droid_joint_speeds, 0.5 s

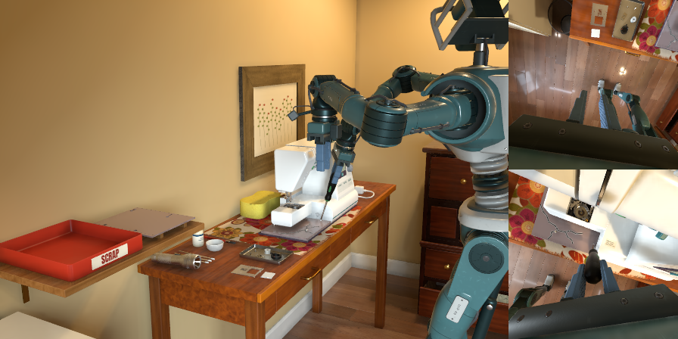R joints 102 28 -125 100 -104 56 -136, 511 -138 949, 30 -3 -95, 52 -83 19, 25. L joints 82 77 -69 123 95 -101 46, 356 329 1098, 0 0 -100, -1 -100 0, 23. Torso joints 475. Base. Camera -177 1588 1382, 50 -84 -21, -86 -51 -2

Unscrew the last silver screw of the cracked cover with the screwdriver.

[0.07, -0.02, -0.05, 0.02, 0.04, -0.01, -0.43, 1.00, 0.01, 0.00, 0.01, 0.00, 0.01, -0.01, 0.00, 0.79, -0.003, 0.000, 0.000, 0.000]
